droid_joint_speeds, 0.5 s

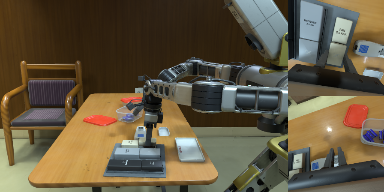R joints 95 69 -98 121 -128 70 71, 499 -300 94, 64 -11 -76, -17 -98 0, 12. L joints 93 -6 -97 67 91 -82 64, 468 -102 41, 10 -2 -99, -17 -99 0, 45. Torso joints 228. Base. Camera 593 825 438, -11 -97 -23, -99 12 0

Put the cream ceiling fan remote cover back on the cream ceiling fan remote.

[0.00, 0.00, 0.00, 0.00, 0.00, 0.00, 0.00, 0.89, -0.03, -0.01, -0.01, -0.02, -0.02, 0.02, -0.01, 0.68, 0.000, 0.000, 0.000, 0.000]
